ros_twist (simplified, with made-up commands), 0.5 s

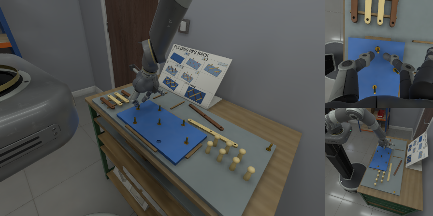R 540 141 93, 11 36 -93, 99 -12 8, 22, tips 0 -24 176, 30 124 157, 0 21 178, -30 125 157. Base. Camera 67 -306 493, 69 46 -56, 59 -80 6

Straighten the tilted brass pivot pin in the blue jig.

twist: {linear: {x: 0.001, y: 0.004, z: -0.013}, angular: {x: 0.00, y: 0.00, z: 0.00}}
gripper: {position: 0.022}
thumb: {thumb_x: 0.000, thumb_y: 0.000, thumb_z: 0.000}
index: {index_x: 0.000, index_y: 0.000, index_z: 0.000}
middle: {middle_x: 0.000, middle_y: 0.000, middle_z: 0.000}
ring: {ring_x: 0.000, ring_y: 0.000, ring_z: 0.000}
cmd_vel: {linear: {x: 0.000, y: 0.000}, angular: {z: 0.000}}
